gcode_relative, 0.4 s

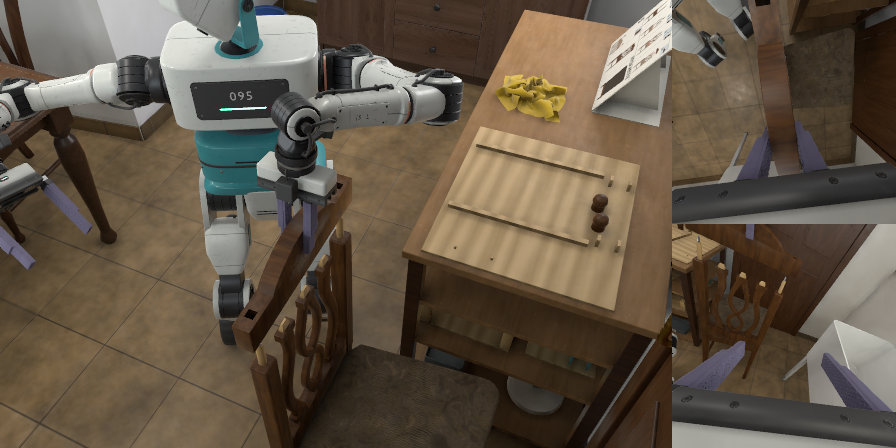R 436 -346 1035, 52 67 -53, 85 -45 27, 128. L 484 116 1063, 12 -6 -99, 45 89 0, 34. Base. Camera 1215 184 1880, -69 0 -73, 3 100 -3

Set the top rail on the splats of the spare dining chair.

T2 G91 G1 X15.3 Y-8.4 Z-5.1 A0.0 B0.0 C0.0 S0.2
